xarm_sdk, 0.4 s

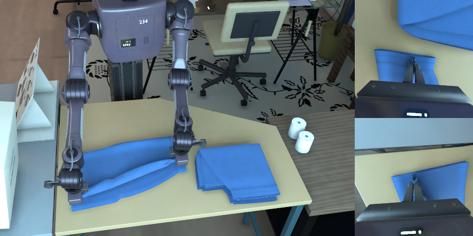R 614 -366 36, -33 6 -94, -93 16 33, 4. L 556 63 37, -33 6 -94, 93 -16 -34, 5. Base. Camera 1596 -366 1363, -67 27 -69, 33 94 5
right.set_servo_cartesian([613.9, -365.7, 35.6, 160.6, 0.2, -99.7])
right.set_gripper_position(28)
left.set_servo_cartesian([555.5, 63.0, 36.5, -160.1, -0.3, 80.3])
left.set_gripper_position(42)
base.move(0.0, 0.0, 0.0)

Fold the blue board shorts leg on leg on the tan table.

right.set_servo_cartesian([618.5, -366.8, 38.7, 163.1, 0.3, -99.7])
right.set_gripper_position(113)
left.set_servo_cartesian([561.8, 61.7, 39.6, -162.3, -0.1, 80.3])
left.set_gripper_position(111)
base.move(0.1, -0.1, 0.0)
